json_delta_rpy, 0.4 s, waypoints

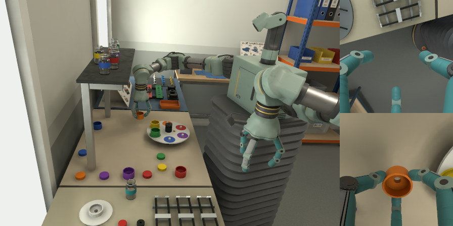R 483 -378 898, 1 -1 -100, -15 99 -1, 42, tips 0 -27 146, 27 15 146, -25 14 146. L 332 380 1110, -1 0 -100, 0 -100 0, 85, tips 0 50 147, 44 -25 147, -44 -25 147. Base. Camera 797 849 1539, -34 -83 -44, -94 34 7

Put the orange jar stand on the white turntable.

{"right": {"position": {"x": -98.6, "y": 45.2, "z": 17.1}, "rotation": {"roll": 0.3, "pitch": 0.5, "yaw": 3.7}, "grip": 0.19, "thumb": {"thumb_x": 0.0, "thumb_y": 19.9, "thumb_z": -9.0}, "index": {"index_x": -26.6, "index_y": -15.2, "index_z": -13.9}, "middle": {"middle_x": 25.9, "middle_y": -15.1, "middle_z": -13.9}}, "left": {"position": {"x": -0.1, "y": 0.1, "z": 0.0}, "thumb": {"thumb_x": 0.0, "thumb_y": 0.1, "thumb_z": -0.8}, "index": {"index_x": 0.1, "index_y": -0.5, "index_z": -0.3}, "middle": {"middle_x": -0.1, "middle_y": -0.4, "middle_z": -0.3}}}
